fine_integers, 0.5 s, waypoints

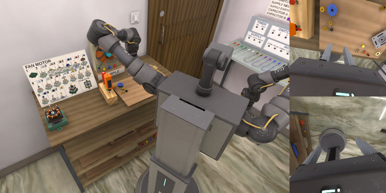R 341 -180 914, 0 0 -100, 0 -100 0, 110. L 242 550 1006, 0 1 -100, 93 -37 0, 36. Base. Camera -587 -133 1762, 61 42 -67, 58 -81 2
34147,-17984,91406,-31401,1,-30,11000,24195,55049,100571,-25961,-17558,-43,3591,0,0,0

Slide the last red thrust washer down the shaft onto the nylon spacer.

34180,-18012,91411,-31391,2,-17,11000,36864,43324,91882,-26013,-17600,-37,3591,7,-2,-2
